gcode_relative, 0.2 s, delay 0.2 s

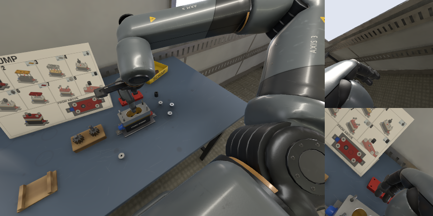R 452 -102 963, 0 0 -100, 100 2 0, 57, tips 17 9 124, 27 82 125, 6 83 125, -13 40 67. L 312 566 1012, 0 1 -100, -70 -71 -1, 96, tips 17 13 122, 29 -106 123, 6 -107 125, -18 -107 121. Base. Camera 117 -42 1285, 57 -35 -74, -52 -85 0

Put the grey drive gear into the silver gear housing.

T1 G91 G1 X9.5 Y49.5 Z-6.8 A0.1 B-0.1 C-0.5 S26.5
T1 M100 (thumb) 0.0 4.6 0.0
T1 M100 (index) -0.7 -6.0 0.0
T1 M100 (middle) 0.0 -6.3 0.0
